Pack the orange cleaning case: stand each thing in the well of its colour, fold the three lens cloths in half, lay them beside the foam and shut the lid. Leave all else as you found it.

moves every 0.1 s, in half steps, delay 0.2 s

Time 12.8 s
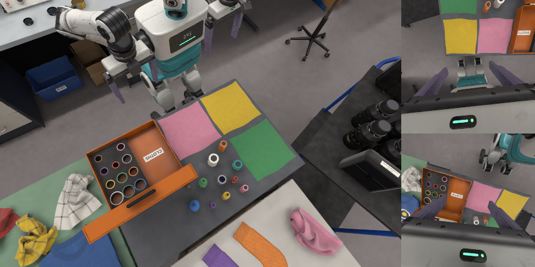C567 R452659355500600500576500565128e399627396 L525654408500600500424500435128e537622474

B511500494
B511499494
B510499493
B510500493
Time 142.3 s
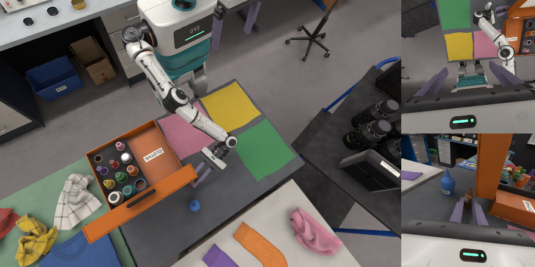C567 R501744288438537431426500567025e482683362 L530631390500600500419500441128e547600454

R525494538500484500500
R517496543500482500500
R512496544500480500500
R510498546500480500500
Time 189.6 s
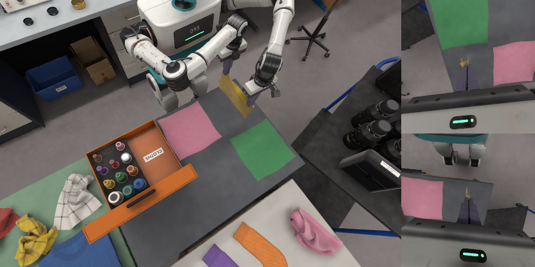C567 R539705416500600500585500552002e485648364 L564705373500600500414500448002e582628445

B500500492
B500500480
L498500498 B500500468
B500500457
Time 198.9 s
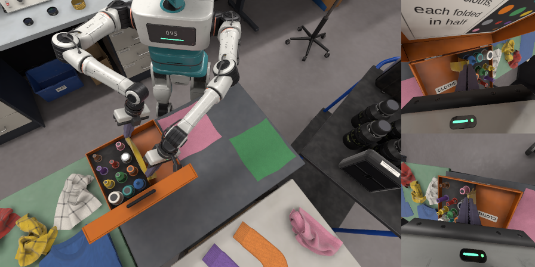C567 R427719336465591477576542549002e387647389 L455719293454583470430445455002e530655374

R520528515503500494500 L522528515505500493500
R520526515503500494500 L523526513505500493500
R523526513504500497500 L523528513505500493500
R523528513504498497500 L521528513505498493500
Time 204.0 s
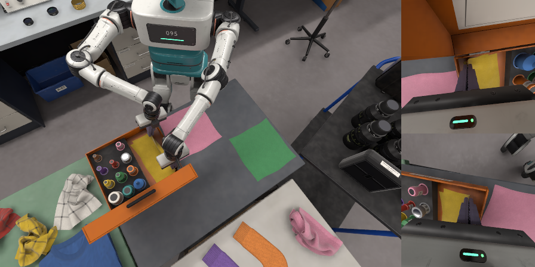C567 R447744348481597488582522553002e392662385 L478743308493600495416492446002e520663375

L500500500
hold
hold
R502494500 L500496500
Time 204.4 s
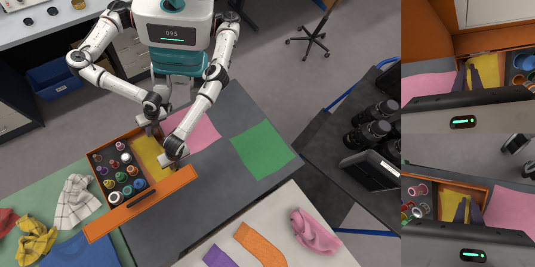C567 R447744348481597488582523553014e392662385 L478743308492600495416491446014e521662375

R504484503500500498500 L498486500
R506472503e500478502 L500474502
R505462505503500496500 L501466504
R511458509505500495504 L505462507500500500505
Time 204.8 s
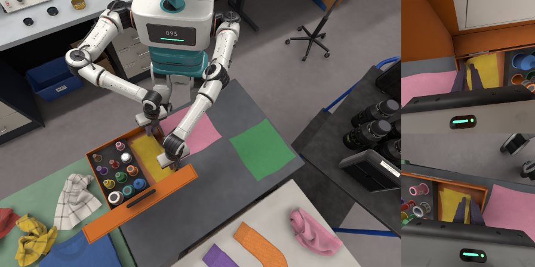C567 R448742349482598488582522553014e392661385 L478740307492600495416491446014e521662375

R516460514503502494500 L510464513
R520464519503502494510 L516466518500500500511
R525468523505502495500 L521470523
R527472528505500495506 L523472525502502500517
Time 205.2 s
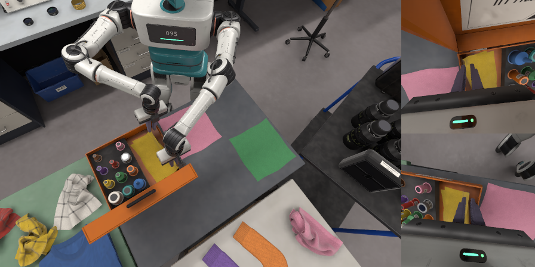C567 R451733351486598490583518553020e391656386 L480733310492600495416491446014e525655375

R528474530505500493500 L523474525
R527474528505502493505 L521476525500502500504
R523476523505502495500 L519480521
R518484516 L514486514
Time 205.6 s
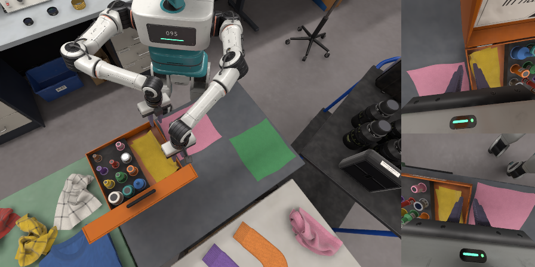C567 R456727357491599493584511553035e392654386 L485726315492600495416491447035e535646376

R509494507502500498500
hold
hold
hold
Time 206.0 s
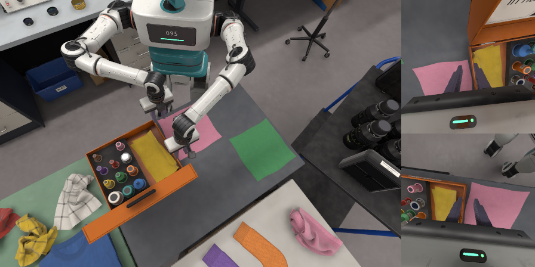C567 R460724360493600495584509553035e393653386 L487724317492600495416491447035e540642377

R513506512500500498503 L513506512502500498503
R525514521500500498506 L525514523503502496506
R537518529503502496500 L535518529503502496500
R542520534503502496505 L538520533503502496509
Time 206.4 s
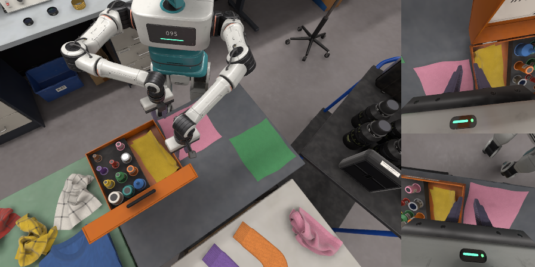C567 R462725362494600496585508553040e394653386 L490726320494600496415493447036e542641378

R545522540503502494500 L541524538505502495500
R549526545503502494504 L547526542505502495504e545498508
R553530545505502495500 L549530543503502494500e549504508
R553534543505502495500 L547536540503502494500e547512508
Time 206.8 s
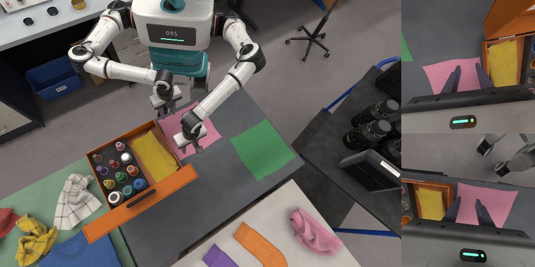C567 R471730369497600498586504552049e398656384 L498730327497600498414496448049e549640379

R544542536 L538542533e538516505
R531546526 L527546526502500498500e530526500
R522546519500500498500 L518546518e525534497
R513544512 L511544511e515532496
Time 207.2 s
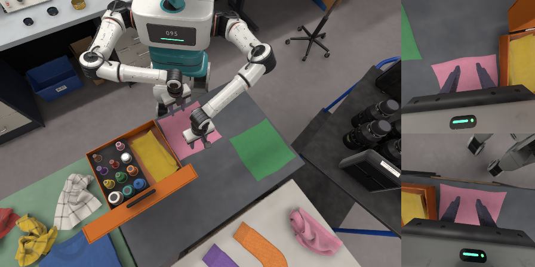C567 R481738378499600500586501551049e406660382 L507738335500600499414499449049e559642380

R507540507 L507538505
R504534503 L504532503
R502524500 L502524500
R500518500 L500518500
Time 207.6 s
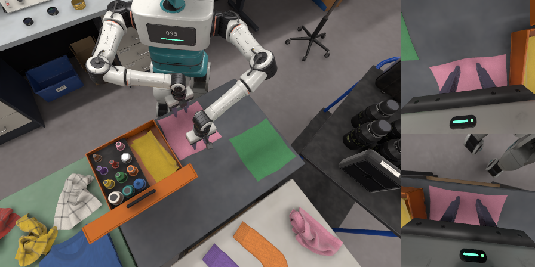C567 R484747381500600500586500551049e410665381 L509747337500600500414500449049e562648380

hold
hold
R498504500500500500495 L500504500500500500494
hold
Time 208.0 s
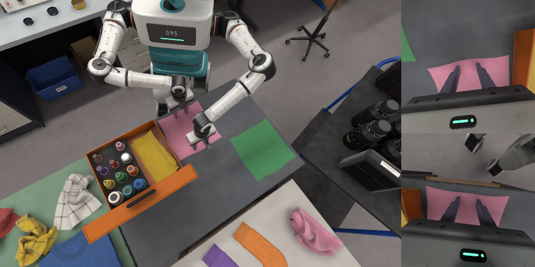C567 R484750380500600500586500551049e410667381 L509750337500600500414500449049e562650379

hold
hold
hold
R500504500
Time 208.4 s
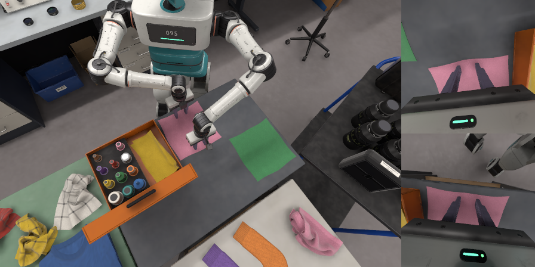C567 R484750380500600500586500551045e410667381 L509750337500600500414500449044e562650379

R500504500500500500495 L498504500500500500497
hold
L500504500
R498504500500500500496 L500504500502500500494
hold
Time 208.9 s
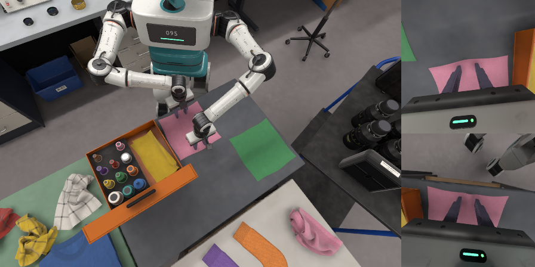C567 R484750380500600500586500551041e410667381 L509750337500600500414500449042e562650379

hold
hold
R498504500502500500495 L500504500500500500497
hold
R500504500500500500500
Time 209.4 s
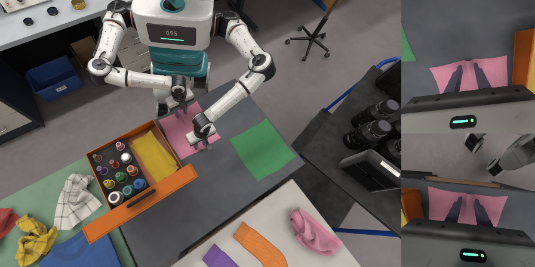C567 R484750380500600500586500551037e410667381 L509750337500600500414500449036e562650379

hold
R500504500500500500496 L500504500500500500494
hold
hold
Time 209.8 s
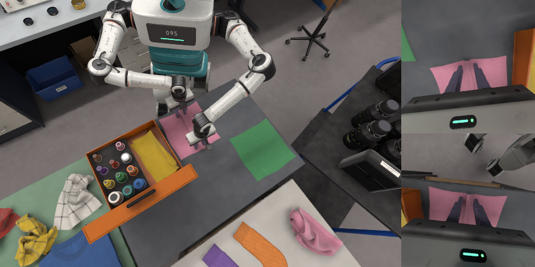C567 R484750380500600500586500551030e410667381 L509750337500600500414500449028e562650379

hold
R500504500500500500494 L502504500502500500496
hold
hold
hold
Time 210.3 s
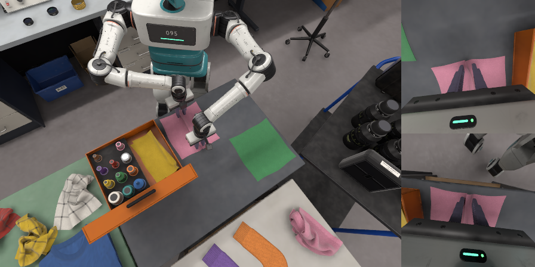C567 R484750380500600500586500551024e410667381 L509750337500600500414500449025e562650379

R500504500500500500497 L500504500500500500496
R500504500500500500497
hold
hold
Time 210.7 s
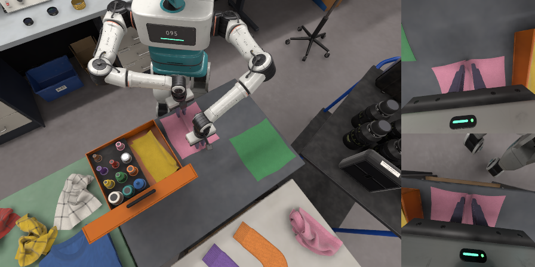C567 R484750380500600500586500551022e410667381 L509750337500600500414500449021e562650379

R498504500500500500494 L500504500500500500495
hold
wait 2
R500504500500500500496 L502504500500502500495
hold
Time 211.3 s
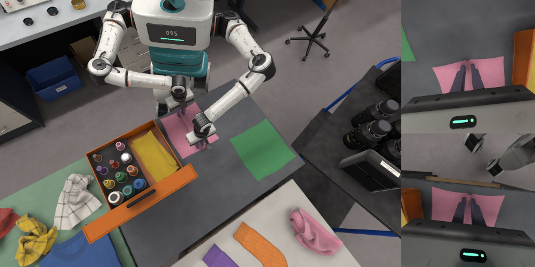C567 R484750380500600500586500551017e410667381 L509750337500600500414500449017e562650379

hold
hold
R498504500500500500495 L500504500502500500495
hold
hold
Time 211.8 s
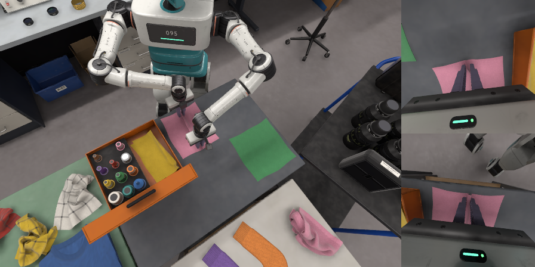C567 R484750380500600500586500551011e410667381 L509750337500600499414500449007e562650379

L502504500
R500504500502500500495
L502504500500500500495
hold
hold
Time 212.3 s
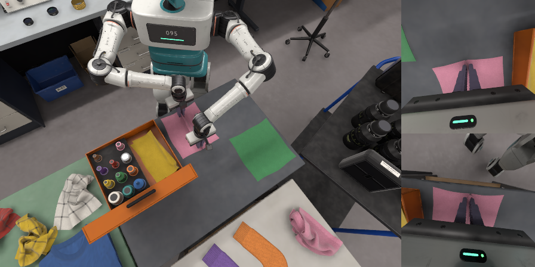C567 R484750380500600500586500551010e410667381 L509750337500600500414500449007e562650379

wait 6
R500500500 L502500500
R500494500 L502494500
R500488500 L500488500
R498482500 L500482500
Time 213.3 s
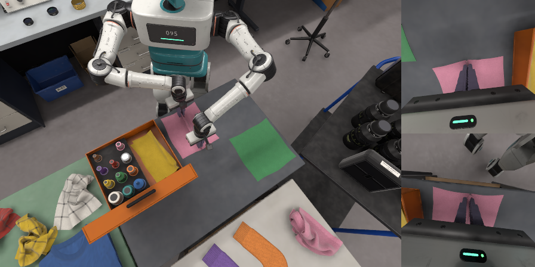C567 R484750380500600500586500551010e410667381 L509750337500600500414500449002e562650379

R498480500 L500478500
R500478500 L500476500
R502474500 L500476500
R500472500 L500474500
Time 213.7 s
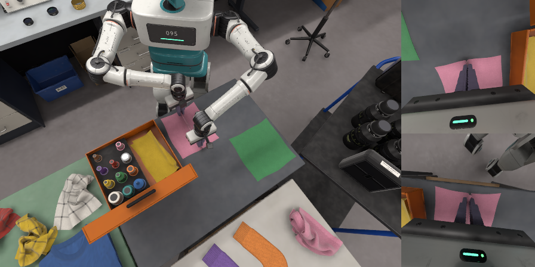C567 R483746380500600500586500551010e410666382 L509746337500600500414500449002e563648380

R498472500 L500470500
R500470500 L500470500
R502466500 L500468500
R500466500 L500464500e499478506
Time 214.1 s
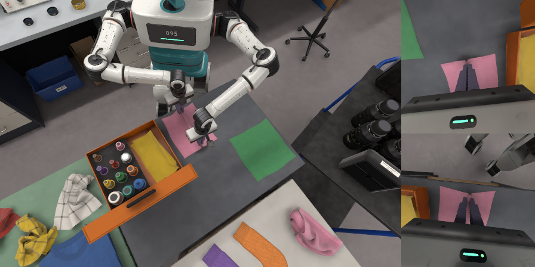C567 R484739380500600500586500551010e409662382 L509739337500600500414500449002e564645381

R500462500 L500462500
R500460502 L498460500
R498458500 L498458500
R498456498 L500456498
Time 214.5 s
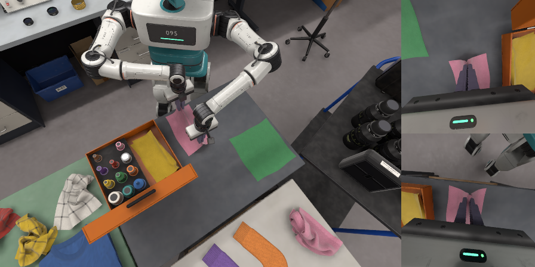C567 R484731380500600500586500551010e409658382 L509732337500600500414500449002e564641382

R496454497500500502500 L498454498
R497454496 L497454496500500502500
R495456495498498502500 L495456495
R493458493 L495456495498498502500
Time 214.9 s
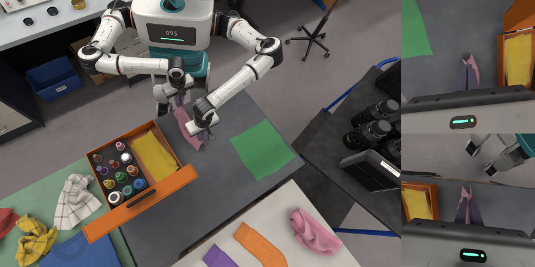C567 R483721380499600500586500551010e408653383 L509721337500600500414499449002e565638384

R493460493500500502500 L493460493497498504500
R493464493500500502500 L495464495e499484508
R495468495 L497468496500500502500e497484508
R495472495500500502500 L495472495498500502500e497488506
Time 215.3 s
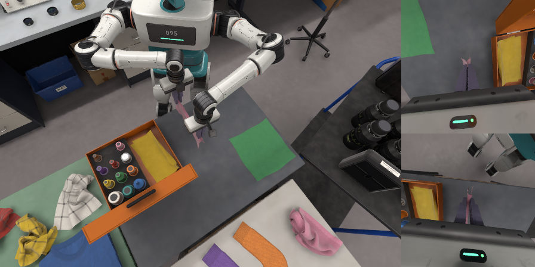C567 R481711378498600499586502551010e408648384 L507711335497600498414497449002e565634386

R495476495 L495476495498500502500e499492504
R496480497498500502500 L497480496e497492504
R498488498 L498490498
hold
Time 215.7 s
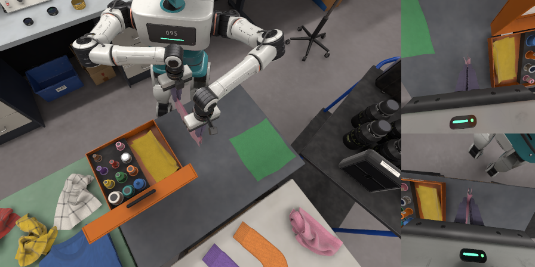C567 R481706378497600499586503551010e408645385 L506706334496600497414495449002e564632387

L500500500
hold
hold
hold
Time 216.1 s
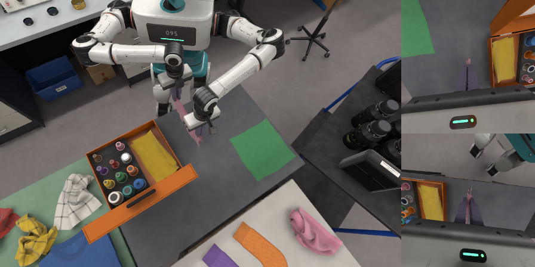C567 R480705377497600498586504551010e408644385 L506705334496600497414495449002e564631387

hold
hold
hold
hold
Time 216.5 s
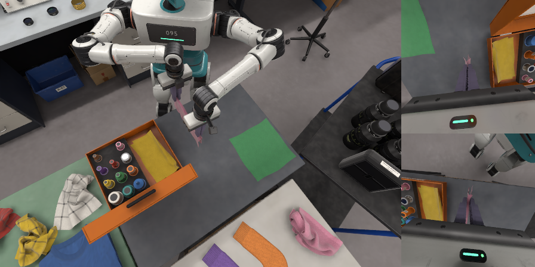C567 R480705377497600498586504551010e408644385 L506705334496600497414495449002e564631387

hold
hold
hold
hold
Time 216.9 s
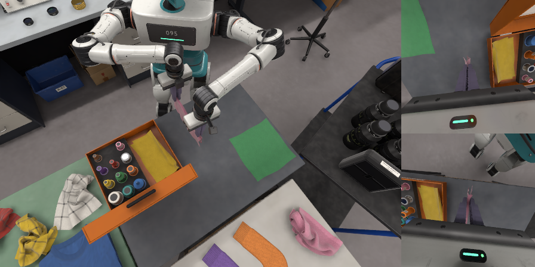C567 R480705377497600498586504551010e408644385 L506705334496600497414495449002e564631387

R491498493500498502500 L493500493497498504500
R482498484499498504500 L484498484497498506500
R477498479497500504500 L477498479497500506500
R473498478497500504500 L473498478495500505500
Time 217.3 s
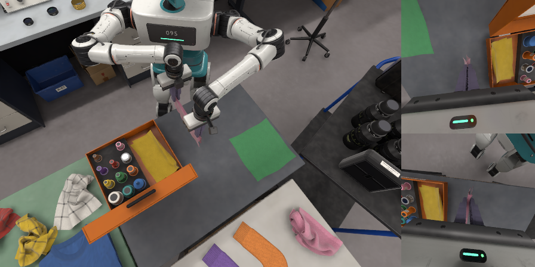C567 R479705376496600498585505552010e407644385 L505705333494600496415493448002e564631387

R469496476497500506500 L471496476495500507500
R467496472495500507500e485490506 L469496472495500509500
R464498469495498507500e483490506 L466496469493498509500
R460496467495498507500e481494506 L462496467492498511500
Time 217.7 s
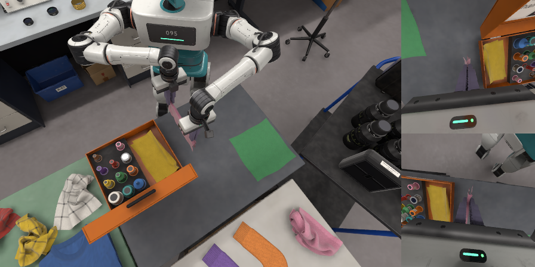C567 R473705371493600496585509552010e404644385 L499705328489599494415488449002e561633385

R457494462495500507500e481496506 L456494464492498511500
R453496460495500509500e481496506 L455496462492498511500
R449496457495498509500 L451496457490500513500
R447498455492498511500 L449498455490500515500
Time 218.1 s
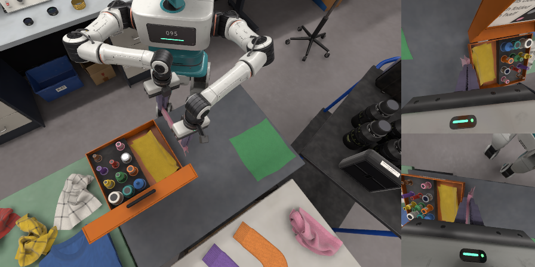C567 R462704362486599492584516552010e399642387 L489704320481597488418478448002e554635382

R443500454492500511500 L447500455490498517500
R441500454492498513500 L443502454488498517500
R443502454490498513500 L445502455488498517500
R447504457490498513500 L447504457488498517500
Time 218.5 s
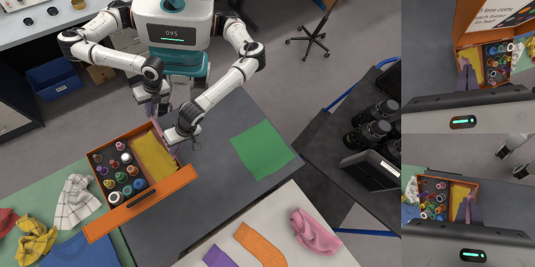C567 R450703352478597486581526552010e395642388 L477704310470593481421464450002e548640378

R451508459492500511500 L453508462490498517500
R454514464493500509500 L456514464490500515500
R459520471495500509500 L459520471491500511500
R465524475495500507500 L465524475493500509500
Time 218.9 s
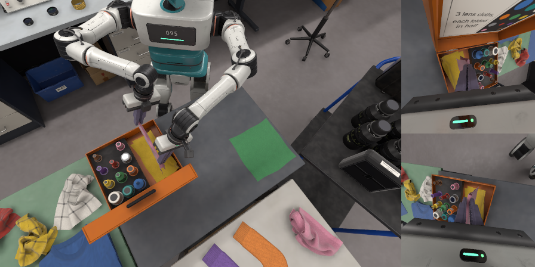C567 R440705344471594481579535551010e392642389 L468705302461588475426453452002e544644377

R470526480495500507500 L469526478495500509500
R472526482 L472526480495500507500
R476522485497500504500 L476522485
R478518485 L478518485498500502500
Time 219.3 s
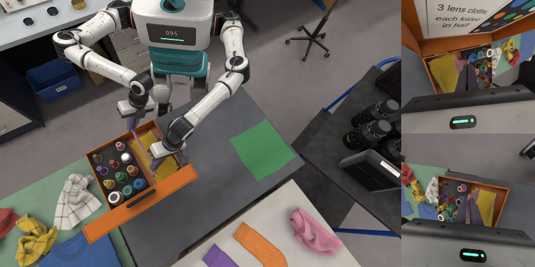C567 R432711339465591478576541550010e389645389 L459711296454584470430445454002e538652374

R481516487 L479516487
R483514490 L483514488498498502500
R485510492 L487510490
R489508492 L491508493
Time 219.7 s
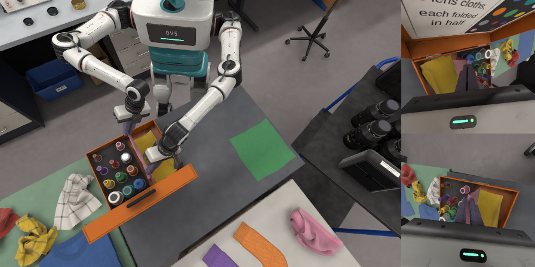C567 R428714336464591477576542549010e388647389 L455714294453583470430444455002e533655374

L494504497
hold
hold
hold
